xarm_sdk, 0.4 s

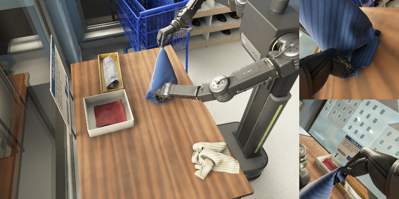R 512 -221 1112, 43 27 -86, 81 30 50, 0, tips 13 30 106, 16 42 105, 2 40 106, -11 39 102, -23 40 91. L 538 -93 815, 1 -3 -100, -22 97 -3, 0, tips 14 -32 104, 18 -40 105, 3 -40 106, -11 -38 103, -24 -40 92. Base. Camera 770 876 1906, -11 -67 -74, -98 19 -3
right.set_servo_cartesian([511.9, -220.6, 1112.3, 149.8, -5.2, 113.2])
right.set_gripper_position(0)
right.move_thumb(12.8, 30.4, 105.5)
right.move_index(16.1, 41.9, 105.3)
right.move_middle(1.6, 40.2, 106.3)
right.move_ring(-11.0, 38.7, 102.2)
right.move_little(-22.9, 39.5, 91.4)
left.set_servo_cartesian([537.8, -93.0, 814.7, -178.4, 0.1, -167.1])
left.set_gripper_position(0)
left.move_thumb(13.5, -31.9, 104.2)
left.move_index(17.9, -40.4, 105.0)
left.move_middle(3.5, -39.6, 106.0)
left.move_ring(-10.8, -37.9, 102.5)
left.move_little(-23.6, -39.7, 91.6)
base.move(0.0, 0.0, 0.0)

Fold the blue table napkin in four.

right.set_servo_cartesian([511.9, -220.6, 1112.2, 149.8, -5.2, 113.2])
right.move_thumb(15.5, 55.8, 94.6)
right.move_index(16.4, 27.9, 99.1)
right.move_middle(3.8, 32.0, 101.7)
right.move_ring(-11.0, 39.4, 102.2)
right.move_little(-22.8, 39.5, 91.4)
left.set_servo_cartesian([537.5, -93.3, 830.3, -178.4, 0.1, -167.1])
left.move_thumb(15.3, -53.6, 95.3)
left.move_index(16.2, -28.0, 99.7)
left.move_middle(4.1, -31.1, 101.4)
left.move_ring(-10.8, -38.3, 102.6)
left.move_little(-23.4, -40.6, 91.6)
base.move(0.1, 0.1, 0.0)
